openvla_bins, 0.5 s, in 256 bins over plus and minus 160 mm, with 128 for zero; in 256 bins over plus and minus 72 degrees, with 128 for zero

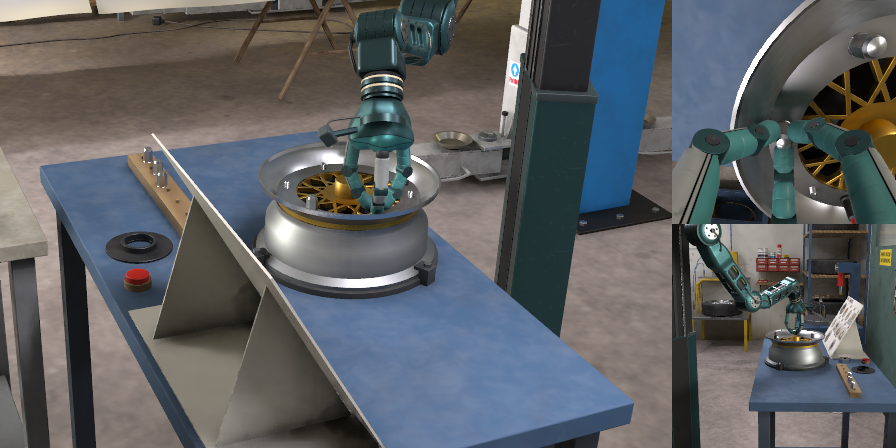R 59 -32 1631, -4 90 44, -5 -44 90, 10, tips 0 -13 152, 11 6 152, -12 7 152. Base. Camera 813, 4 -90 -44

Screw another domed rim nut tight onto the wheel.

128 123 125 132 61 95 27 128 120 131 137 134 132 119 133 133 128 128 128
